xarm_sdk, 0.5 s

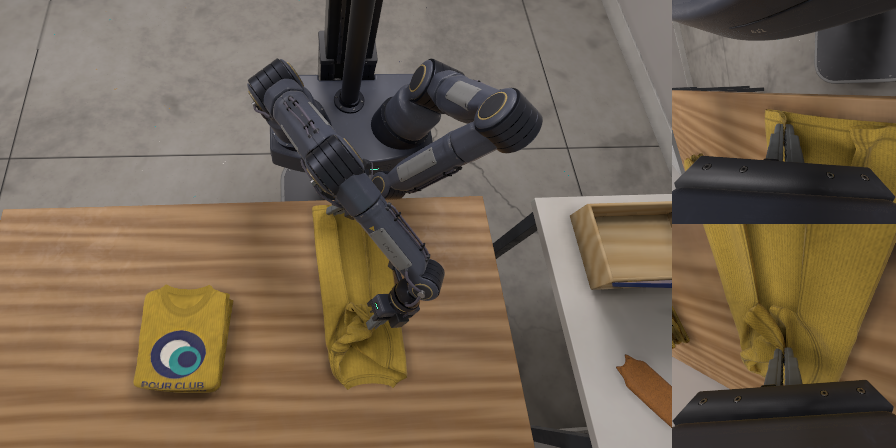R 610 15 847, 27 -41 -87, -9 89 -45, 3. L 295 -66 832, -8 -56 -83, 12 82 -56, 2. Base. Camera 750 -150 1892, -36 8 -93, 7 100 6
right.set_servo_cartesian([610.1, 15.3, 846.6, -152.8, 11.7, -168.5])
right.set_gripper_position(20)
left.set_servo_cartesian([294.7, -66.1, 831.7, -145.7, 0.0, 171.4])
left.set_gripper_position(19)
base.move(0.0, 0.0, 0.0)

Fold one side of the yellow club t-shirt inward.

right.set_servo_cartesian([610.0, 15.1, 842.8, -152.5, 12.0, -168.0])
right.set_gripper_position(6)
left.set_servo_cartesian([295.7, -66.1, 830.2, -144.8, 0.0, 171.8])
left.set_gripper_position(10)
base.move(0.1, 0.0, 0.0)
